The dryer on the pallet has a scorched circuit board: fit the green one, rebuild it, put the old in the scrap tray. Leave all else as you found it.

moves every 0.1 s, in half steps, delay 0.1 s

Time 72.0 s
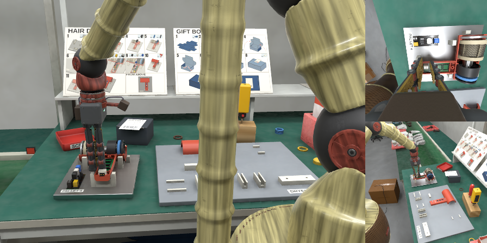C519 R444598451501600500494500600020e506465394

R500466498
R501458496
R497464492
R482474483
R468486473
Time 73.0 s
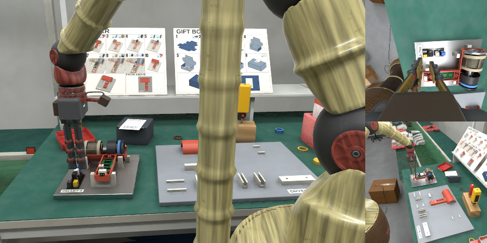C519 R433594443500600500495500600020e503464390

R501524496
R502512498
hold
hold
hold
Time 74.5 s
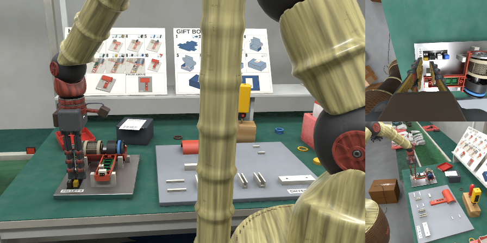C519 R433601443500600500494500600020e500468391

R502520498
R502514498
R503506496
R503500496
hold
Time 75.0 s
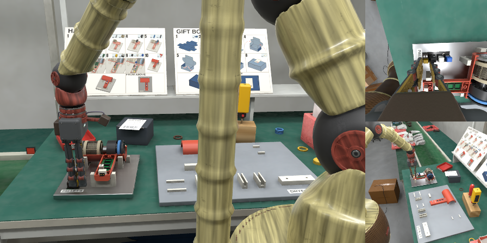C519 R433606443500600500494500600020e498471393

R502496498500500500489
hold
hold
hold
hold
hold
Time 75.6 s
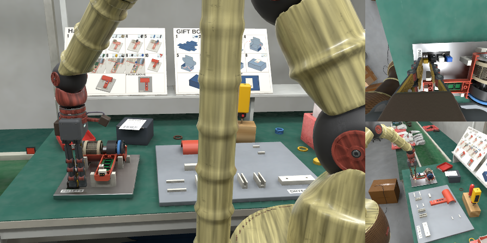C519 R433606443500600499494501600018e498471393

hold
hold
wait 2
R501480496
R501464496
R502446498
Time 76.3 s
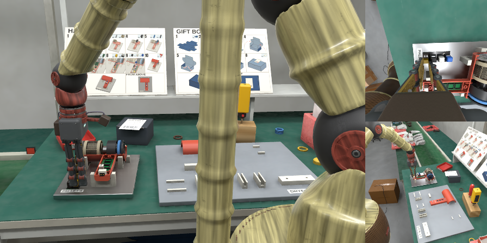C519 R433606443500600499494501600013e498471392

R504440499
R510444503
R521458507
R542472516
R561482523
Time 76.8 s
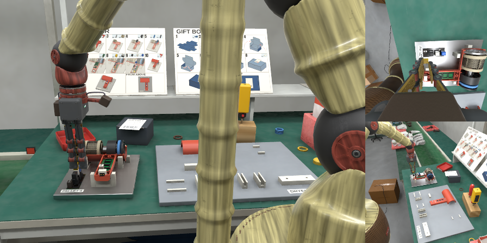C519 R435593444500600500494500600013e503464390

R569490526
R565498524
R550506519
R534512513
R521518507
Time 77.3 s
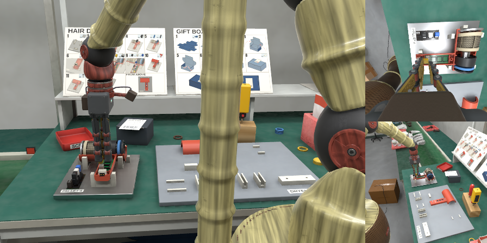C519 R450592450499600499494501600013e512460392

R512520500
R507512497
R503500496502502500500
hold
R502494498500500500500
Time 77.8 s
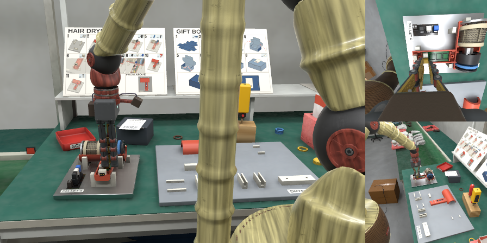C519 R453596452500600500494500600013e512461393

R502496498
hold
hold
hold
hold
hold
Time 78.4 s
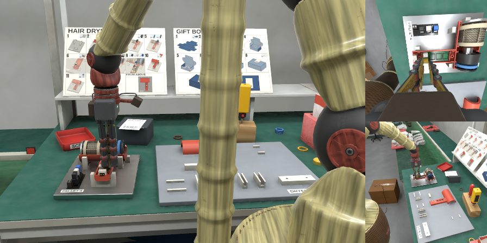C519 R453596452500600500494500600013e512461394

hold
R502502498
R503506496500502500500
R503508496
R501506496
hold
